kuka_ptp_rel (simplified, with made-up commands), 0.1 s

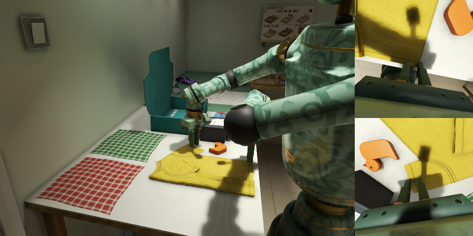R joints 56 49 -64 111 98 -112 -41, 434 -238 806, -1 -1 -100, 74 68 -1, 19. L joints 78 -13 -105 102 -144 103 72, 237 -121 808, -1 0 -100, -25 -97 0, 19. Torso joints 289. Base. Camera 505 646 1266, 0 -93 -37, -100 0 0

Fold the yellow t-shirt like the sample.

R: PTP_REL {A1 -0.18, A2 -0.19, A3 0.00, A4 -0.32, A5 -0.32, A6 0.20, A7 -0.25}
L: PTP_REL {A1 -0.24, A2 0.01, A3 -0.21, A4 -0.27, A5 -0.12, A6 -0.25, A7 -0.05}
